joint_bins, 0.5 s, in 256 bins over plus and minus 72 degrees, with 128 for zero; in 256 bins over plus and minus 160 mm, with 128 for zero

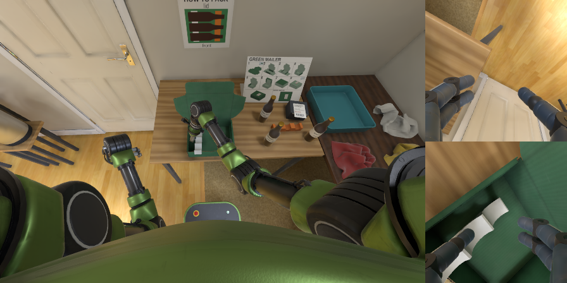R joints -29 22 78 25 -103 61, 554 82 125, 34 -2 -94, 81 -49 31, 57, tips 0 -38 145, 12 37 147, -12 37 147. L joints 23 -10 122 -33 -97 -92, 399 418 156, 29 -3 -96, -39 91 -15, 58, tips 0 38 146, 12 -37 147, -12 -37 147. Torso joints 725. Base. Camera 96 28 912, 45 -3 -89, -4 -100 2

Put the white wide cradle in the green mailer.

134 132 121 152 133 175 117 128 128 128 128 128 128 128 128 128 128 128 128 128 128 128 117 128 128 128 128 128 128 128 128 128 128 128 128 128
